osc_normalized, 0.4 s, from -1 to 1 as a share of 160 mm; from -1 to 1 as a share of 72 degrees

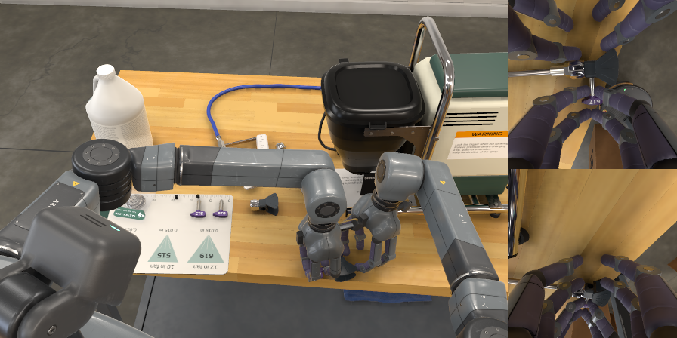R 664 -203 23, -17 12 -98, -59 -81 0, 28, tips 22 -24 176, 22 23 176, -22 23 176, -22 -24 176. L 590 -123 25, 1 -1 -100, -80 -60 0, 4, tips 22 11 176, 22 -12 175, -22 -9 175, -22 6 175. Camera -63 -275 1090, 61 29 -74, 40 -91 -2

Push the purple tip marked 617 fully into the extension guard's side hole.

[0.000, 0.000, 0.000, 0.000, 0.000, 0.000, 0.63, 0.000, 0.000, 0.000, 0.000, 0.000, 0.000, 0.000, 0.000, 0.000, 0.000, 0.000, 0.000, 0.002, -0.012, -0.001, 0.000, 0.000, 0.000, 1.00, 0.000, 0.000, 0.000, 0.000, 0.000, 0.000, 0.000, 0.000, 0.000, 0.000, 0.000, 0.000]
